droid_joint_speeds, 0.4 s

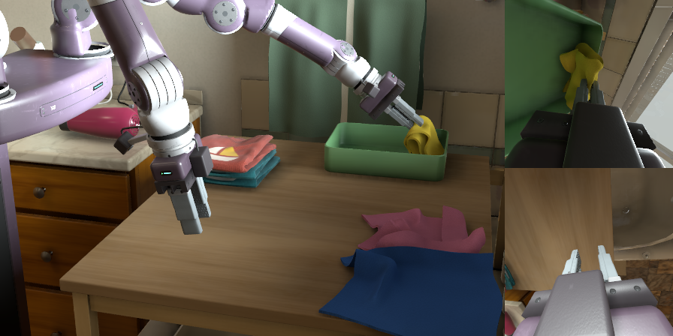R joints 15 21 47 81 29 26 -41, 474 -249 922, 17 17 -97, 4 -98 -17, 35. L joints 20 74 27 20 58 16 21, 754 390 909, 78 4 -62, 62 1 78, 9. Torso joints 756. Base. Camera 850 -1221 1383, -26 90 -34, 96 28 -1

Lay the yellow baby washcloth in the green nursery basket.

[0.00, 0.00, 0.00, 0.00, 0.00, 0.00, 0.00, 0.63, 0.04, -0.41, 0.52, 0.05, 0.11, -0.01, -0.16, 0.94, 0.000, 0.000, 0.000, 0.000]
